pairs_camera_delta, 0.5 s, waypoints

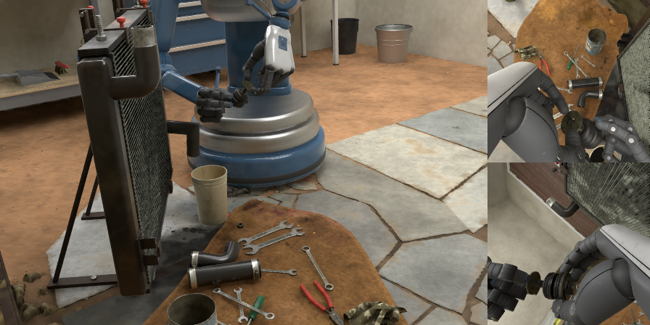R -28 -192 1574, 73 16 -67, -69 10 -72, 44, tips 21 34 176, 34 99 177, 9 98 177, -14 61 79, -31 59 72. L 17 -228 1533, -53 65 55, -33 -75 57, 18, tips 24 -39 155, 24 -94 158, 9 -64 89, -15 -61 80, -31 -60 72. Camera 942, -6 -91 -40

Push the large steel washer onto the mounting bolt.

R: position x=+0 y=+0 z=+0 rotation rx=+0.0 ry=+0.0 rz=-0.1 grip=-15 thumb thumb_x=+6 thumb_y=+40 thumb_z=-13 index index_x=-3 index_y=-23 index_z=-7 middle middle_x=+0 middle_y=-18 middle_z=-6 ring ring_x=+0 ring_y=+0 ring_z=-1 little little_x=+1 little_y=+0 little_z=+1 | L: position x=-10 y=+9 z=+10 grip=-15 thumb thumb_x=+1 thumb_y=-16 thumb_z=-6 index index_x=+3 index_y=+16 index_z=-7 middle middle_x=+0 middle_y=+0 middle_z=+1 ring ring_x=+0 ring_y=+1 ring_z=+0 little little_x=+1 little_y=+0 little_z=+0
